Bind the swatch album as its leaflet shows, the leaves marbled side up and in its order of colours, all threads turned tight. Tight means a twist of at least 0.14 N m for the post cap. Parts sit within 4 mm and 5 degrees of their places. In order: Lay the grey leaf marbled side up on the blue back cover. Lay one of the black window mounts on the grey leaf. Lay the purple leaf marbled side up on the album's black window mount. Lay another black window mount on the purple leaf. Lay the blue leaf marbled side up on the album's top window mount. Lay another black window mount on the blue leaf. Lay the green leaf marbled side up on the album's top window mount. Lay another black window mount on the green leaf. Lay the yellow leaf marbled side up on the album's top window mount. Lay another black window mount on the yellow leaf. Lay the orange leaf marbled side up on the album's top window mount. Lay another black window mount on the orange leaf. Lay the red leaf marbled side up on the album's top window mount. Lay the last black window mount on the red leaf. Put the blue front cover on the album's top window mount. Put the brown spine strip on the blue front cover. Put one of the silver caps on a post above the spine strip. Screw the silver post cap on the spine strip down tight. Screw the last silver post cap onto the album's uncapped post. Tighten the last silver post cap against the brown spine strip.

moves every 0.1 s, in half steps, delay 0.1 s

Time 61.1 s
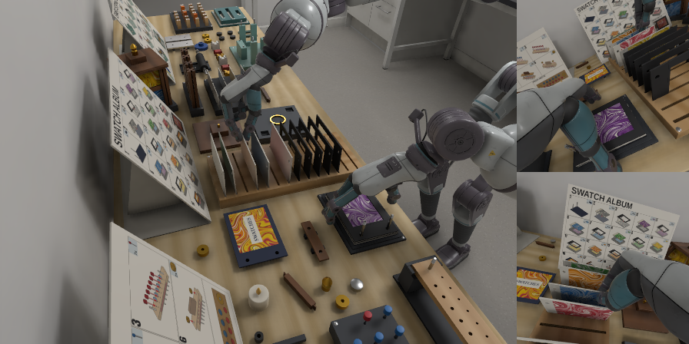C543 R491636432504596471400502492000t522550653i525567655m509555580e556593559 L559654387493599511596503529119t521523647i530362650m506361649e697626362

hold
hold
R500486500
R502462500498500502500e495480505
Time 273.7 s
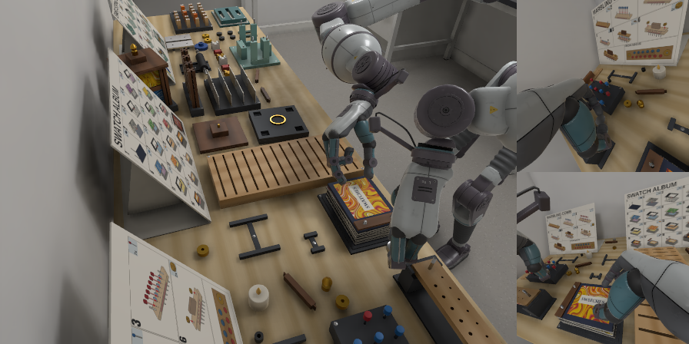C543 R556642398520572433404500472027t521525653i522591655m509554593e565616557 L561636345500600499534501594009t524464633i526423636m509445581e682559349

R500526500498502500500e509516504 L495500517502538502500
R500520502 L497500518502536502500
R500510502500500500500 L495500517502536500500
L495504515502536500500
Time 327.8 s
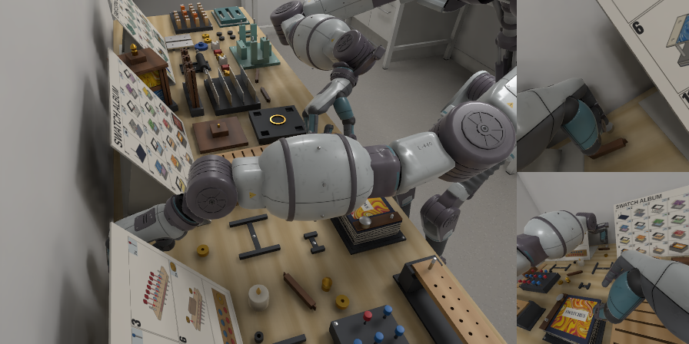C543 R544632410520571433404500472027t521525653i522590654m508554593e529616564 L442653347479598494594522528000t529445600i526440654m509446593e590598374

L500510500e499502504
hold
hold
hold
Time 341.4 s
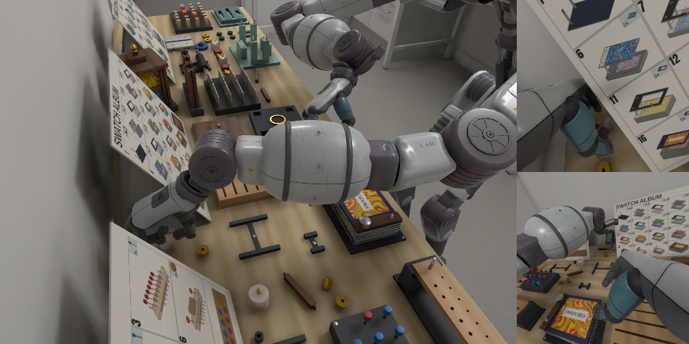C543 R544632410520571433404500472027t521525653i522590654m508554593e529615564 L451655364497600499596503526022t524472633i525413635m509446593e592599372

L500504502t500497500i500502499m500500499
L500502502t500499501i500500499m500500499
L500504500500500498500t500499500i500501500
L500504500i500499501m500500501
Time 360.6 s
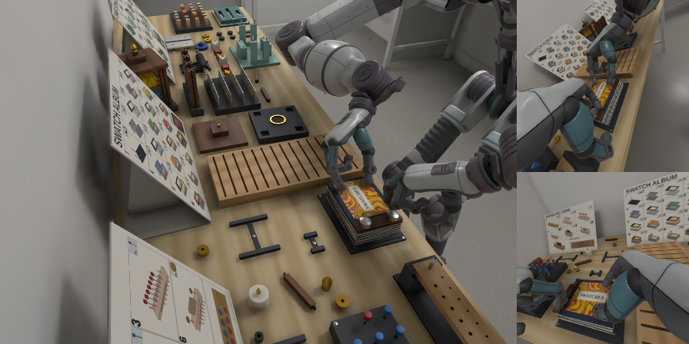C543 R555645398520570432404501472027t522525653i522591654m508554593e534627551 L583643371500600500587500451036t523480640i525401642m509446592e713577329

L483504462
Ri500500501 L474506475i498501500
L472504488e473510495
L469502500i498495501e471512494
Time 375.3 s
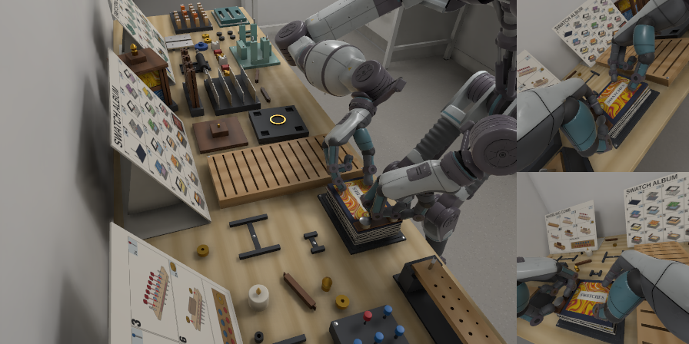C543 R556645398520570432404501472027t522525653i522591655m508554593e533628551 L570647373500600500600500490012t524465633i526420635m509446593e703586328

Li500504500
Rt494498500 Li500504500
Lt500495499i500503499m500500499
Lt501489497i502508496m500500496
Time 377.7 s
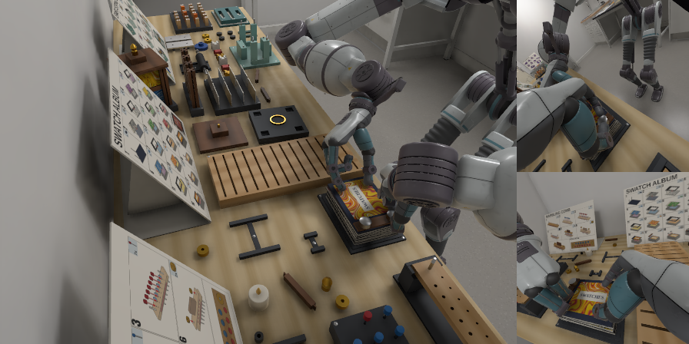C543 R555645398520570432404501472027t522525653i522591654m508554593e533627550 L570646374498600500483500401008t528464633i527425635m509445579e669596329

hold
L498504500500504498500
L498504502500534498500
L500504502500570498500
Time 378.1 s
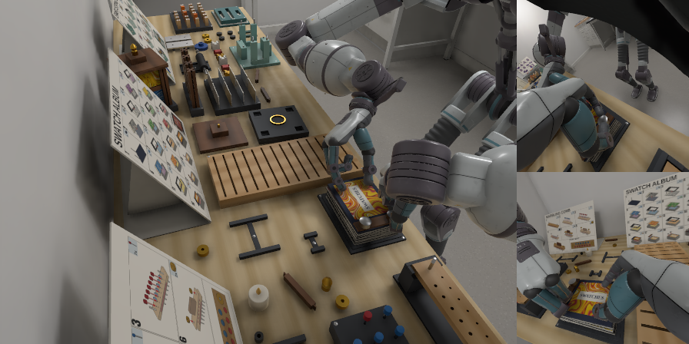C543 R555644398520570432404500472027t522525654i522590655m508554593e533627551 L570646374499600500478500402008t528464633i527425635m509445579e666597330

Rt493498499 L498504502500560498500e443504511
L498506500498526498500
Ri499501499
hold
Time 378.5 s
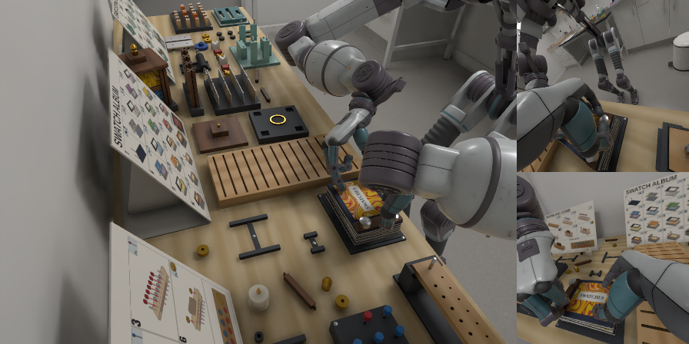C543 R555645398520570432404500472027t522525653i522590655m508554593e534628550 L570646375499600500448500414008t528463633i527425636m509445579e658597331

Lt498489495i502512493
Lt499495498i501505497
L498506498t500501500i501500500
Rt493499500 Li500499500
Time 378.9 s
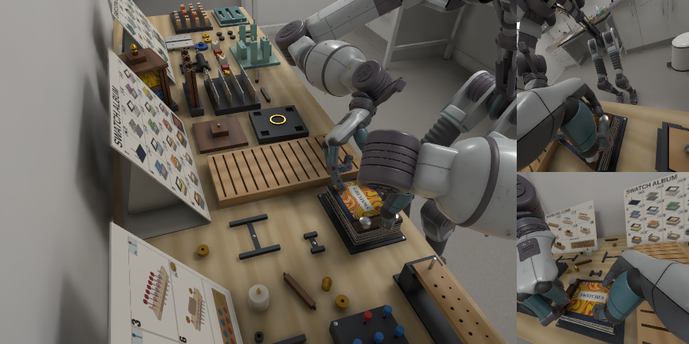C543 R555645398520570432404500472028t522525653i522591654m508554593e533627551 L570646375500600500448500415008t528463632i527424635m509445579e658597331

Lt500502500
Li500499500
Lt500503500i500498500
Lt499506501i499492500m500501503
Lt498506501i498490500m500500507
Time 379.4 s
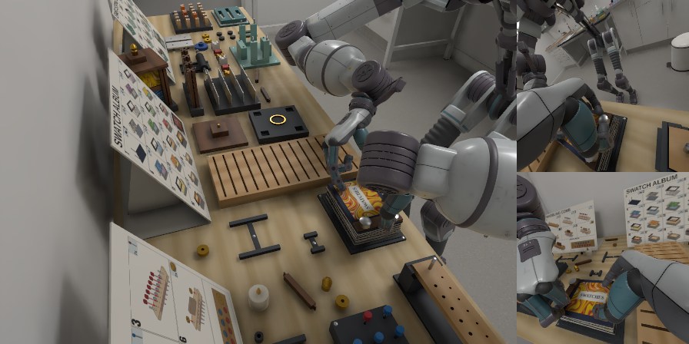C543 R555645398520570432404501472027t522525653i522591654m508554593e533627551 L570646374500600500448500415014t527467632i527420636m509445579e658597331

Rt493500500i499500501 Lt497503501i498493500m500502509
L500500500t498499500i499498499m500501509
Li500501500m500500507
Li500501500
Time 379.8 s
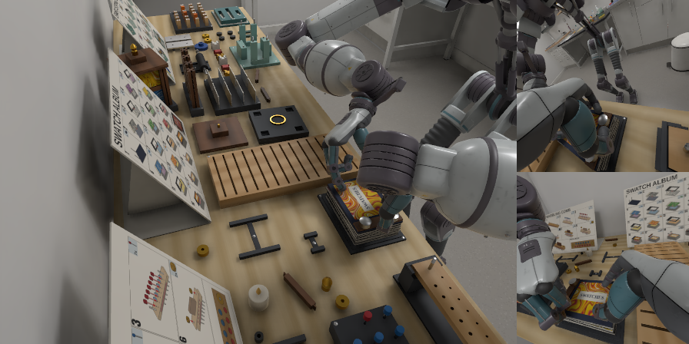C543 R555644398520570432404500472027t522525653i522591655m508554593e533627551 L570646375500600500448500415019t525469633i525414635m509446591e658597331

L498498498
L498496498500498500500
L498496498500464500500m500500501
Ri500500499 L496500497500420500500
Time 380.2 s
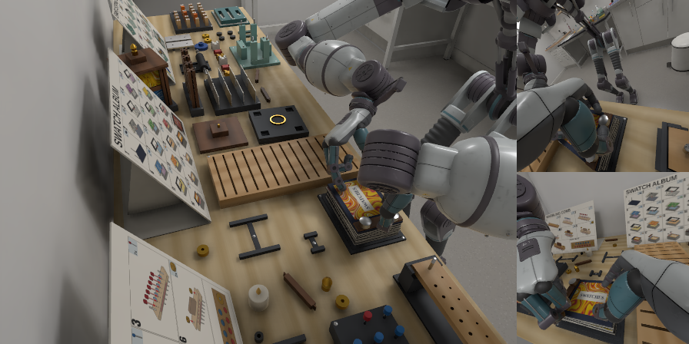C543 R555644398520570432404500472027t522525653i522590655m508554593e533627551 L570645375500600499457499409018t525469633i525414635m509446592e661597330

L499502494502398500500e602482481
L501502494502394502500
L499500494502394502500
L499500496501396504500
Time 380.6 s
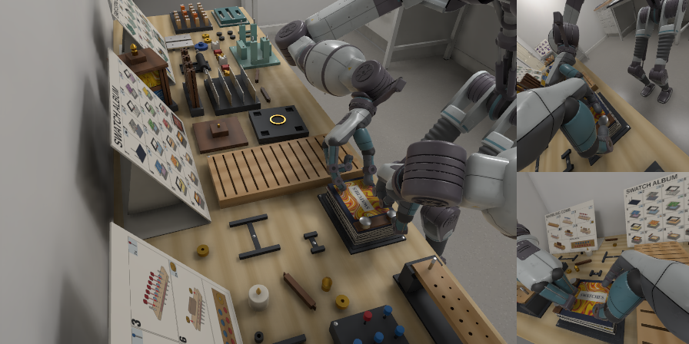C543 R556645398520570432404501472027t522525653i522590654m508554593e533627551 L570646374501600498524498403018t525469633i525415635m509446593e682593327

L501500496501406504500e595462496
L503500496503418505500
L503500496501424504500
L502502498501428504500
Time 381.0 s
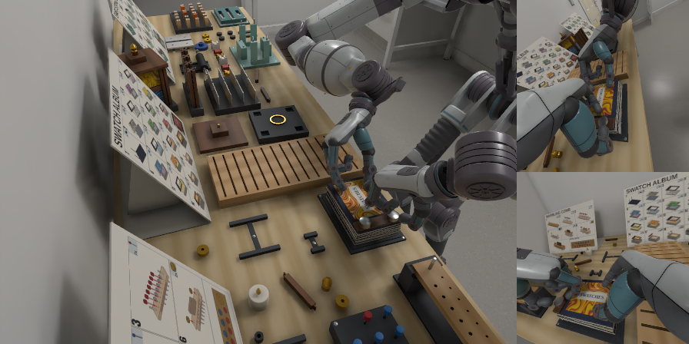C543 R556645398521570432404501472027t522525653i522590654m508554593e533627551 L570645373501600499580499440018t525469633i525415635m509446593e698586327

L500500500501430504500
L502502498500432502500e523512507
Rt494499499 L500504498500452502500
L500510500500480502500e507522505
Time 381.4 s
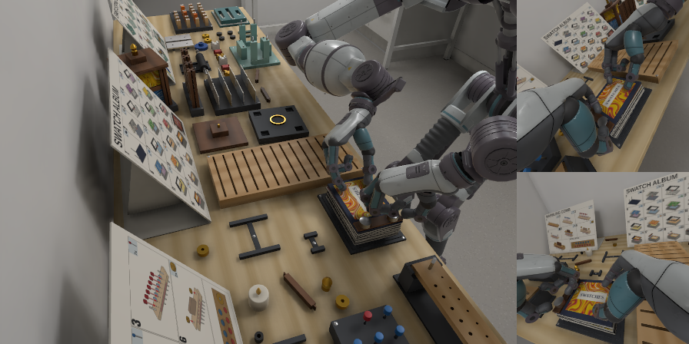C543 R556645398520570432404501472027t522525653i522590654m508554593e533627551 L570645373500600500599500488018t525469633i525415635m509446593e703587328

Ri500500501 L498508500
Rt493499500
hold
Ri499501500 L500502500
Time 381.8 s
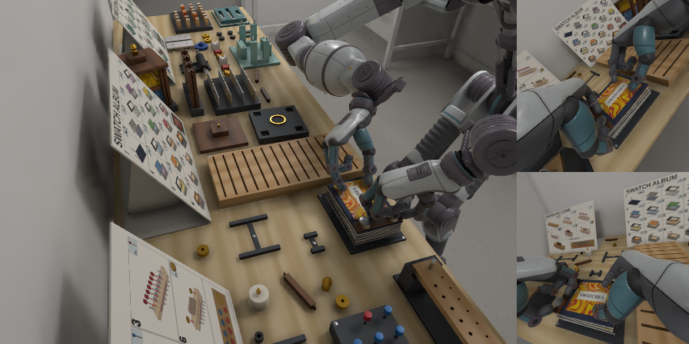C543 R556645398520570432404500472027t522525653i522590655m508554593e533627551 L570646373500600500599500490018t525469633i525415635m509446593e703589328

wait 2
Ri499501500 Lt499498500i500503500
Lt500495500i501505500
Li501505500
Li501505500
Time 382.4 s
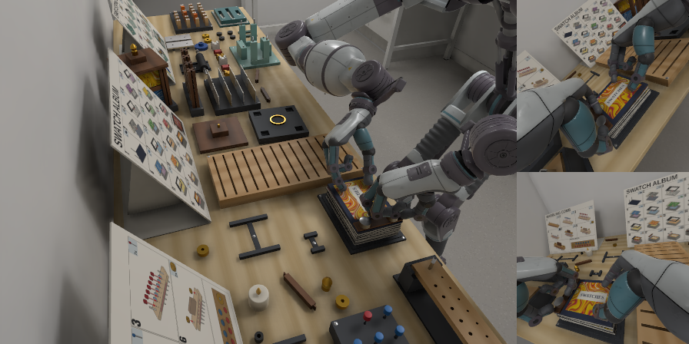C543 R556645398520570432404500472027t522525653i522590655m508554593e533627551 L570646373500600500599500490013t524466633i526418635m509446593e703589328

Ri499502500 Lt500503500i501505500
Li500505500
Li500505500
Lt500497499i500503498m500500499
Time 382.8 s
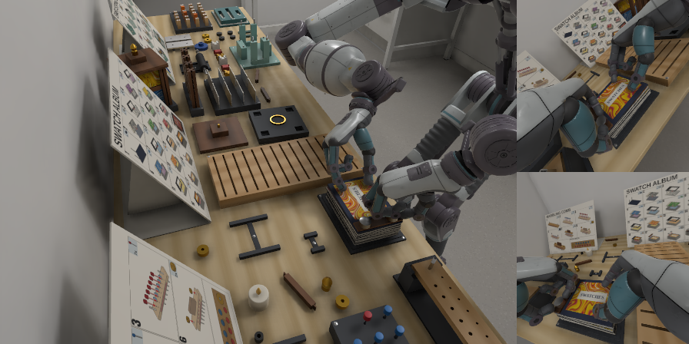C543 R556645398520570432404500472027t522525653i522590655m508554593e533627551 L570646373500600500599500490012t524468633i526424636m509446593e703589328

Lt501490497i502507496m500500496
Ri499502499 Lt501485495i502512493
L500502500500508500500i502512494m500500496
L498502500500534500500t501486495i502514494m500500496e494488497
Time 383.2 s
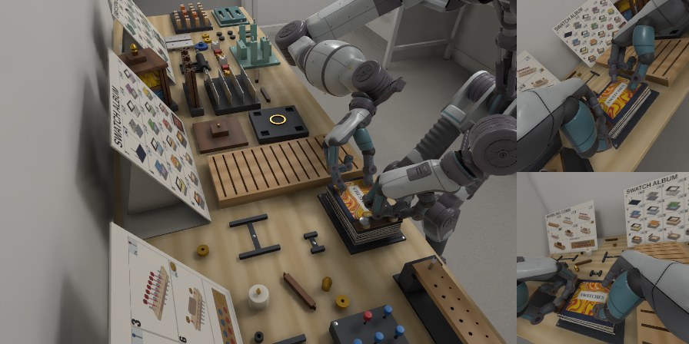C543 R556645398520570432404501472027t522525653i522591654m508554593e533627551 L570646373500600500599500489008t524464632i527425634m509446589e703589328

L496502499500558500500m500500496
L496504501500568500500i503515493m500500496
Ri499500501 L496504501502572500500i503515492m500500496
L496506501502574498500
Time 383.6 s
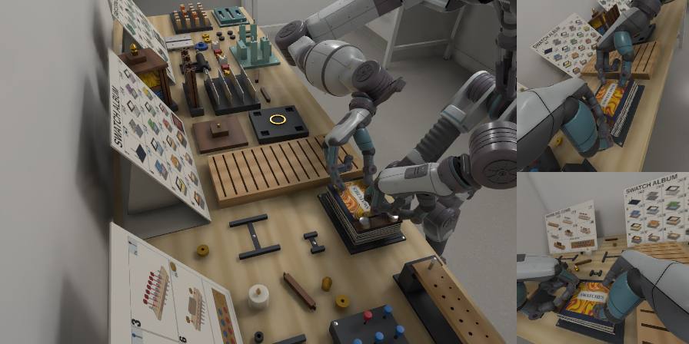C543 R556645398520570432404501472027t522525653i522592654m508554593e533628550 L570646373499600499586500450008t528464633i527425635m509446584e699589328

Ri499499501 L496506501500570498500t497486494m500500496
L496506499500542500500
hold
L496506497500504498500m500499499
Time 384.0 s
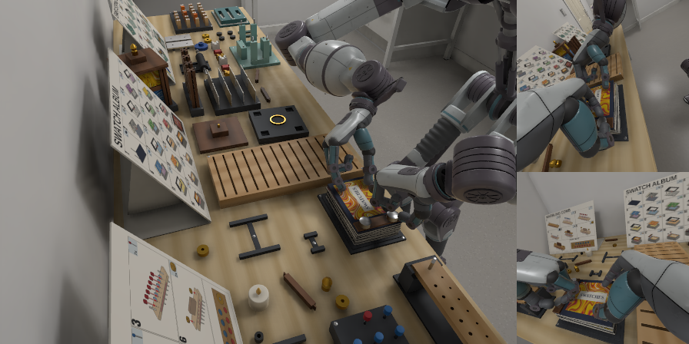C543 R556644398520570432404500472027t522525653i522591655m508554593e533628550 L570646374499600500561500421007t529464633i527426635m509446580e692593328

hold
Rt494499500
Ri500499499 L494506497500508500500
L494508497500532500500
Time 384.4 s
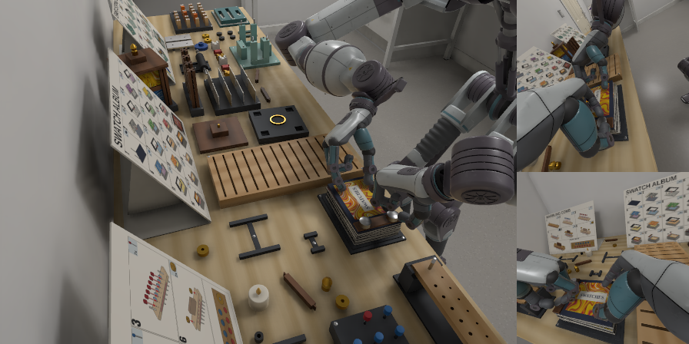C543 R556644398520570432404500472027t522525653i522591655m508554593e533628550 L570646374500600500560500420008t529464633i527426635m509445579e691593328

L494506499500552500500
L494506499502538500500
Rt493498500 Lt493486493
hold
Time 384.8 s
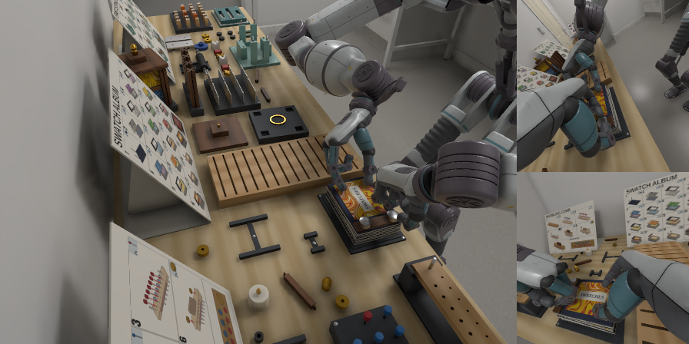C543 R556645398520570432404501472026t522526653i522590654m508554593e533628551 L570646374499600500539501408008t531464633i527426635m509445579e685596328

Rt493498500
Rt493495500i499503501 Lt496490496i502510495
Rt493490499i499506500 Lt498497499i501503499
Rt493487499i499508500 Lt500501500i500499500
Rt494487500i500509500
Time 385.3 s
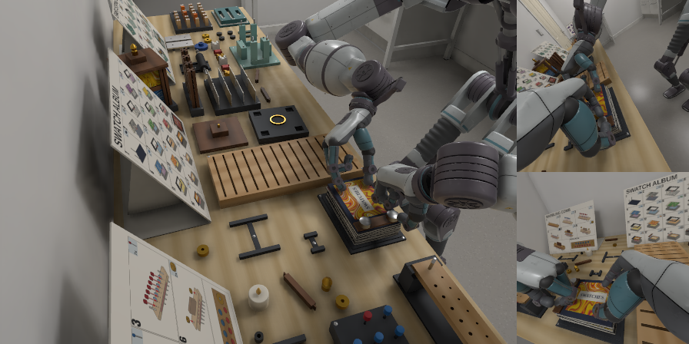C543 R555645398520570432404500472029t522524653i522593654m508554593e533628550 L570646374499600500538500408008t532464633i527426635m509445579e685596328

Rt494487500i500508500 Lt499501500i499498500
Ri499506500 Lt499502500
Rt493490500 Lt499504500i499496500
Ri499502500 Lt497508501i499491500m500501505
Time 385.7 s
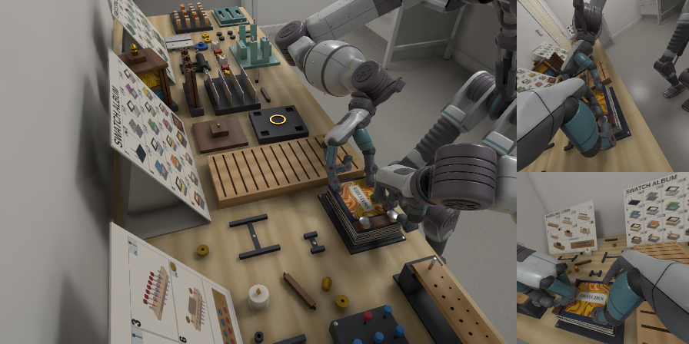C543 R555645398520570432404500472040t522517653i522600654m508554593e533628551 L569646374499600500538501407011t531466633i526424635m509445579e685596328

Lt495510500i499489500m500500507
Rt498504500i500497500m500500499 Lt495509502i499488500m500500507
Rt499513499i501489500m501500497 Lt494508508i498489504m500500507
Rt500520497i502483498m501499496 Lt494508514i497490510m500501506
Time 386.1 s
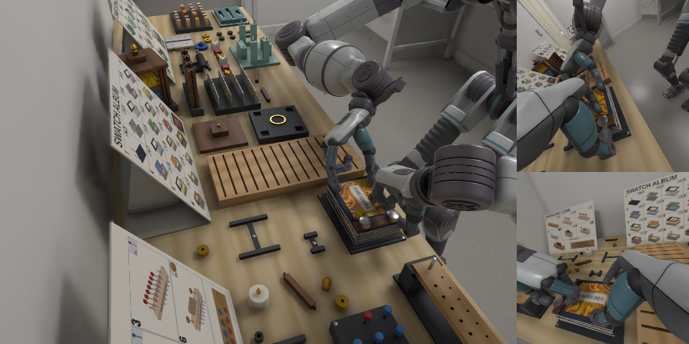C543 R555645398520570432404500472042t523515654i522600655m508554592e533628551 L569646374499600500538501407029t526478635i525410635m509445587e685596328

Rt499521497i501482498m500500496 Lt495504509m500500505
Rt498509499i500491499m500500496 Lt497500501i499497504
Rt498498501i499502501m500500496 Li499497502
Rt498492501i499507501m500500496
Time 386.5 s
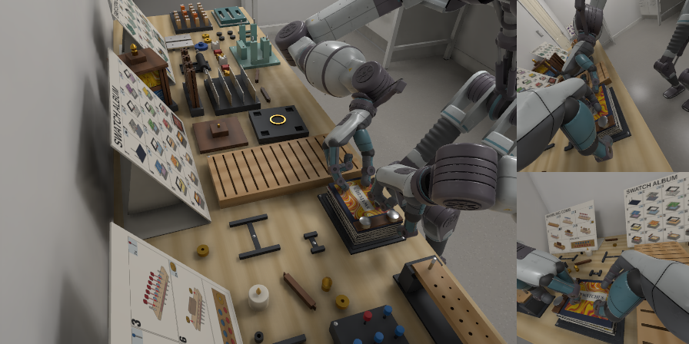C543 R556645398520571432404500472015t524533652i523584653m509554587e534628550 L569646374499600501538501407037t520482644i523404644m509445592e685596328

R498500502t498490501i499509501m500500496 L498500498t502501500i499496502
R497480506t497490501i498509501 L500474498498500498500t502501500e497484495
R495454515502500500500t498493501i499507501m500501499 L500448498498496498500i499496501e499474494
R494434540507500504500t499498500i499501500m500500508 L504432493498484500500i500500499
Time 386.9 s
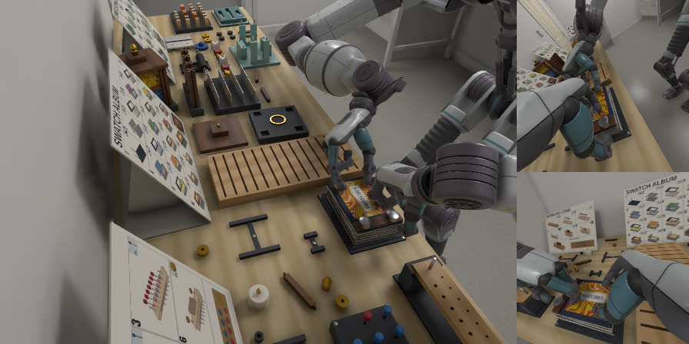C543 R555640400520571432404500472031t522523653i522593655m509554582e532625551 L569640373500600500539500408039t522482643i522400646m509445593e685593327

R496428560515500505500t499497500i499503500m500500508e469436522 L509436487500472500500i500501499
R496434573521500506500t500496500i500505500m500501508e466428528 L512454482500466500500i500502499
R495442577523500507500t500496500m500500504e470428529 L512470480500464500500
R494450572524500505500i500502500e476434528 L510478480500462500500
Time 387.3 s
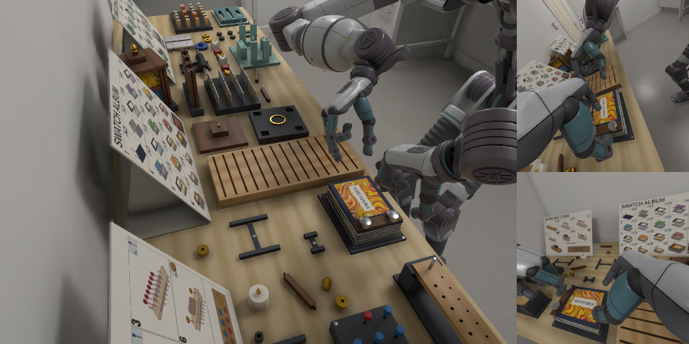C543 R554628413516579440404499473036t522519653i521597655m509555591e526611557 L571630370500600500557500418039t522482643i522401645m509445593e693587326

R494456562522498504500m500500501e481442523 L510476480500462502500
R497470544516498503500e489458512 L512476480500462502500
R499484526510500502500e493474507 L512478482500462500500
R500492510 L510476480500462500500
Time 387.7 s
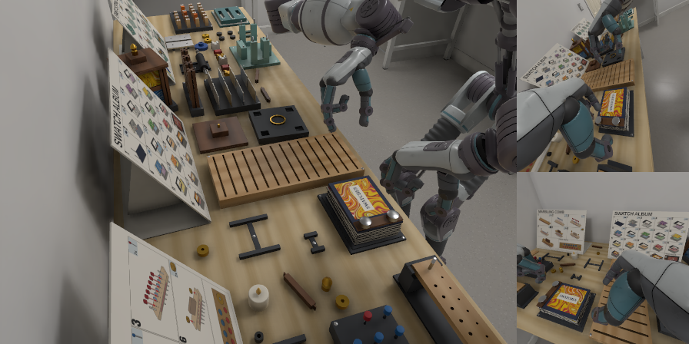C543 R553620425514586450404500472038t522518653i521598655m509554593e523602561 L574625366500600499578500438038t522482643i522402645m509445593e702581327

R497498504 L510478480500464500500
R498500502502500500500 L510478482500466502500
R500500500 L509480483500470502500
L508486489500478500500
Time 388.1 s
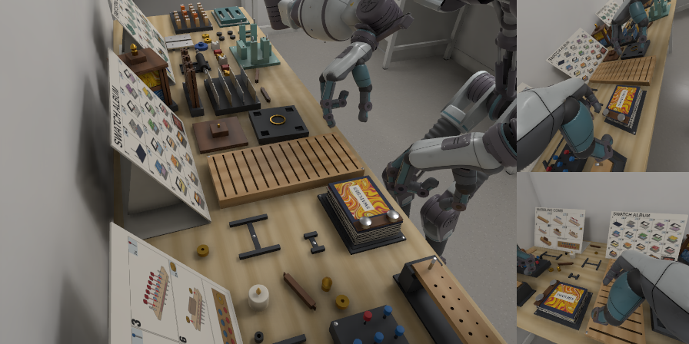C543 R552619426514587452404500472038t522518653i521598655m509554593e523602561 L576619361500600500593500463038t522482643i522402645m509445593e709576328

L503492494500486500500
L501496496
hold
hold
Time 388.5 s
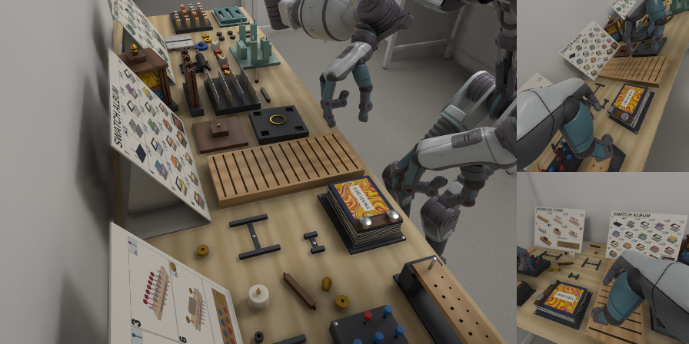C543 R552620426514587452404500472038t522518653i521598655m509554593e523602561 L577618360500600500595500469038t522482643i522402645m509445593e711575328

hold
hold
hold
hold
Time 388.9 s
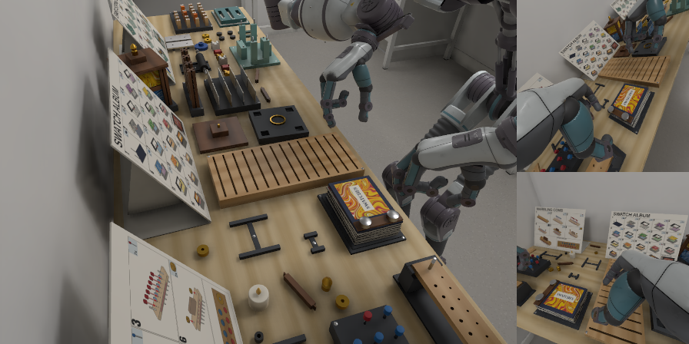C543 R552620426514587452404500472038t522518653i521598655m509554593e523602561 L577618360500600500595500469038t522482643i522402645m509445593e711575328

hold
hold
hold
hold
